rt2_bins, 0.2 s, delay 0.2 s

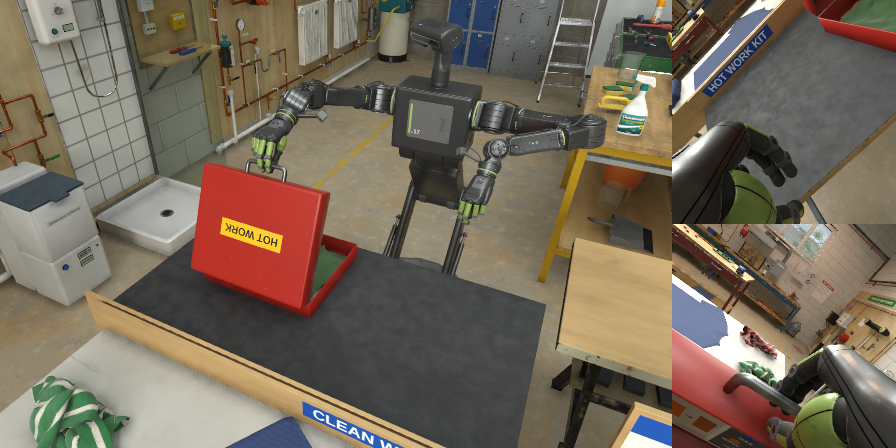R 761 -250 388, 45 1 -89, 89 -1 45, 8, tips 15 36 124, 23 59 125, 6 59 125, -10 40 66, -22 39 59. L 428 246 183, 1 0 -100, -99 16 -1, 21, tips 15 -29 124, 24 -65 125, 6 -64 125, -10 -40 66, -22 -39 60. Base. Camera 1731 438 996, -74 -37 -56, -45 89 1

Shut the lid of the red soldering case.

0 130 128 128 128 128 128 234 128 128 128 128 128 128 128 128 128 128 128 128 128 128 128 128 128 128 128 128 128 200 128 128 128 128 128 128 128 128 128 128 128 128 128 128 128 126 128 128
